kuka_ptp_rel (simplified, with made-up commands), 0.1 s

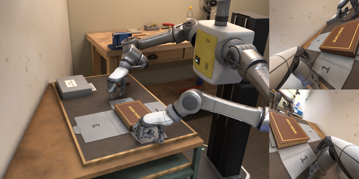R joints 65 34 -69 118 34 -67 58, 601 76 34, 13 11 -99, 74 65 17, 26, tips 15 21 123, 17 78 123, 7 47 80, -11 43 71. L joints -2 74 -2 128 59 -52 22, 544 428 25, 16 -5 -99, -93 32 -17, 26, tips 15 -21 122, 17 -80 123, 7 -47 80, -11 -43 71. Torso joints 626. Base. Camera 779 1190 605, -21 -88 -42, -97 23 2

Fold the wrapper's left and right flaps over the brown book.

R: PTP_REL {A1 -0.38, A2 -0.14, A3 -0.20, A4 -0.31, A5 -0.44, A6 0.31, A7 -0.09}
R: GRIP(26.0)
R: SET_thumb({thumb_x 0.2, thumb_y 0.8, thumb_z -1.1})
L: PTP_REL {A1 0.09, A2 -0.11, A3 -0.20, A4 -0.08, A5 -0.14, A6 0.03, A7 -0.01}
L: GRIP(25.8)
